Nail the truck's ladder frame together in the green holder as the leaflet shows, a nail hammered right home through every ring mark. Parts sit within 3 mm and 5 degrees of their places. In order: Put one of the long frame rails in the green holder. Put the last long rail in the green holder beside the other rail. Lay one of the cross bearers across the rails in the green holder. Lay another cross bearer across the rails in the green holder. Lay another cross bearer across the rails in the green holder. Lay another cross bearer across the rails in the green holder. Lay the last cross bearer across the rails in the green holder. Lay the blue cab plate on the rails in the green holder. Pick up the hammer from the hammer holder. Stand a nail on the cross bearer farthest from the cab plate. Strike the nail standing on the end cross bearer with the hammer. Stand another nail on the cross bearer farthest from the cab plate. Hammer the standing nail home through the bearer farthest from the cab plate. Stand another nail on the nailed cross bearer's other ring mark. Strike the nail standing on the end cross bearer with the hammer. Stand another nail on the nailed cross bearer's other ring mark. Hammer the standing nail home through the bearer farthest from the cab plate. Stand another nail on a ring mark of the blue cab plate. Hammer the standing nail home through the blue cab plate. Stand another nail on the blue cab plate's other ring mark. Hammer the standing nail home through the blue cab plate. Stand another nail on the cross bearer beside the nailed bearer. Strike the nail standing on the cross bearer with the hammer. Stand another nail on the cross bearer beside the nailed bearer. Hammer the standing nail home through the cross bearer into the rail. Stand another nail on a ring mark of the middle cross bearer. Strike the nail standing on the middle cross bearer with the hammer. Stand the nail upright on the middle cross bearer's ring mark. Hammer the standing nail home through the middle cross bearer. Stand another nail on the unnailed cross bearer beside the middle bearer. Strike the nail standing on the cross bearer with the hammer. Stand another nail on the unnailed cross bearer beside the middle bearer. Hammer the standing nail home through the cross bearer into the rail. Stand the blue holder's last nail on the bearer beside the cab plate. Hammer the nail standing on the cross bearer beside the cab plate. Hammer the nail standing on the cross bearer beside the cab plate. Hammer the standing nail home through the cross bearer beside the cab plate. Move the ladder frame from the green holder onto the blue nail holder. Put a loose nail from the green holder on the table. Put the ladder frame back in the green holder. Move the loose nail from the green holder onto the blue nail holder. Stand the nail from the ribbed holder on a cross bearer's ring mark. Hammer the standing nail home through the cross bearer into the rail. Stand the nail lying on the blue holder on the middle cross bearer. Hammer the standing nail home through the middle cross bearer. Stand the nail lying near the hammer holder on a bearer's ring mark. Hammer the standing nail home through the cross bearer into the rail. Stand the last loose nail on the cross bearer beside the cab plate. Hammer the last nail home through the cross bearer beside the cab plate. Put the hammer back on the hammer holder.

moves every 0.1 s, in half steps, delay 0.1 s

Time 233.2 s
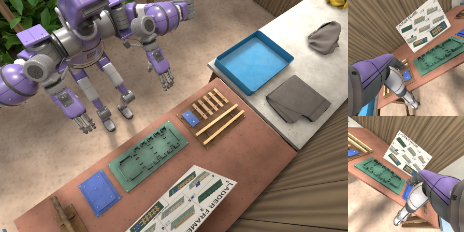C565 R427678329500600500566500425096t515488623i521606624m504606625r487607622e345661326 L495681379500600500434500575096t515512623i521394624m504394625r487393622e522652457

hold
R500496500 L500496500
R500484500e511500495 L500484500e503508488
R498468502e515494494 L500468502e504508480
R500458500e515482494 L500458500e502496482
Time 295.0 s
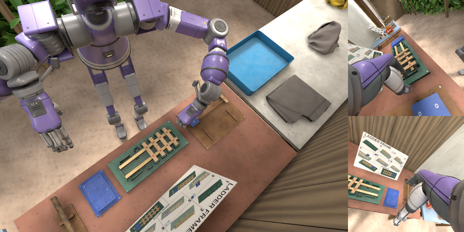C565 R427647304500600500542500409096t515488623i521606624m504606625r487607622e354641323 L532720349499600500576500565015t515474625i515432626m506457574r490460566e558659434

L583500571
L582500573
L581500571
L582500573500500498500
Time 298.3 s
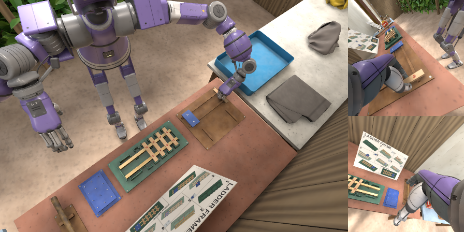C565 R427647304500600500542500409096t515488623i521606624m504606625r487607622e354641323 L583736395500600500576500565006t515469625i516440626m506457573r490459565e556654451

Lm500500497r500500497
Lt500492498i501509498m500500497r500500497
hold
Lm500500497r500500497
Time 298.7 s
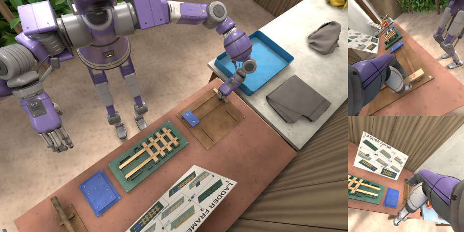C565 R427647304500600500542500409096t515488623i521606624m504606625r487607622e354641323 L583736395500600500576500565005t515468624i515440626m506456569r490459561e556654451

L500496500
L500474500t501492498m500500497r500499498
L500450498
L493436493
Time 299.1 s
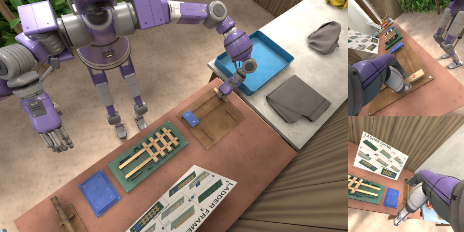C565 R427647304500600500542500409096t515488623i521606624m504606625r487607622e354641323 L583732395500600500576500565006t515469624i515440626m507456566r490459558e556652453

L480434484m500499498r500499499
L456452461
L436478443
L423494431
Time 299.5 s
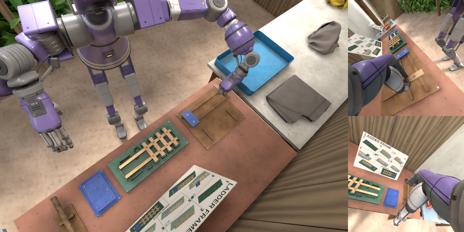C565 R427647304500600500542500409096t515488623i521606624m504606625r487607622e354641323 L577721389501600500576499565006t515469624i515440626m507455564r490458557e556647455

L419500431
L421500431
L423500431
L421500429
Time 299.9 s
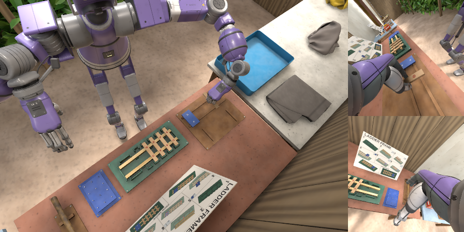C565 R427647304500600500542500409096t515488623i521606624m504606625r487607622e354641323 L560721374501600501576499565006t515469624i515440626m507455564r490458557e557651451

L423500431
L421500431e505526454
L423500431e504526448
L419500431e501532440
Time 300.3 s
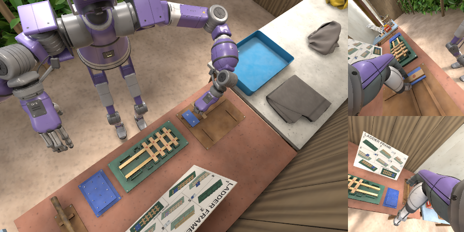C565 R427647304500600500542500409096t515488623i521606624m504606625r487607622e354641323 L543721359501600501576499565006t515469624i515440626m507455564r490458557e558658441

L423500433e499530439
L423500431
L423500431
L421500433
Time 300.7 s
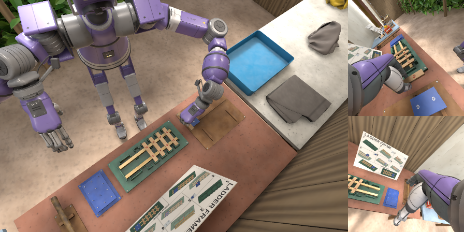C565 R427647304500600500542500409096t515488623i521606624m504606625r487607622e355641322 L526721343500600501576499565006t515468624i515440626m507455564r490458557e557664426

L421500431
L423502431
L421500431e473516417
L421500433e467512418
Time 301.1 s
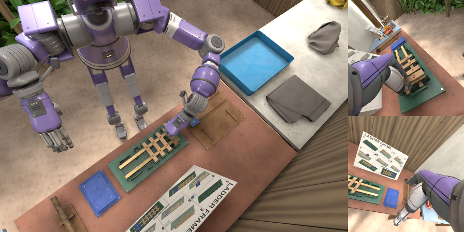C565 R427647304500600500542500409096t515488623i521606624m504606625r487607622e355641322 L509721328500600501576499565006t515468624i515440626m507455564r490458557e552670409

L423500431e461512419
L423500431
L423502433
L427508436
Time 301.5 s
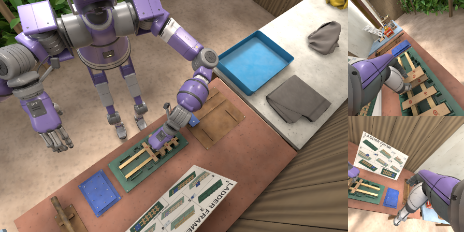C565 R427647304500600500542500409096t515488623i521606624m504606625r487607622e354641323 L492721313500600501576499565006t515468624i515440626m507455564r490458557e542672391

L436518445
L461530468
L483536486
L496526496
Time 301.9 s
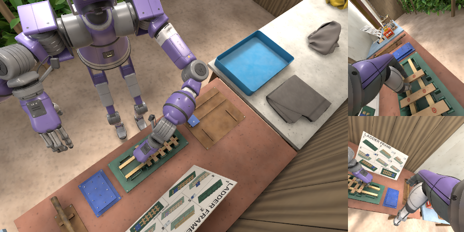C565 R427647304500600500542500409096t515488623i521606624m504606625r487607622e354641323 L481726303500600501576499565006t515468624i515440626m507455564r490458557e534676382

hold
hold
hold
L502506504502498502500
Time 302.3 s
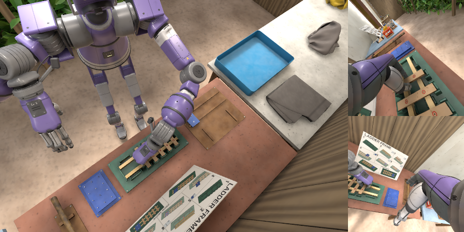C565 R427647304500600500542500409096t515488623i521606624m504606625r487607622e354641323 L481728303500600500576500565006t515468624i515440626m507455564r490458557e533676382

L501510506
L500514504
L498514502
hold
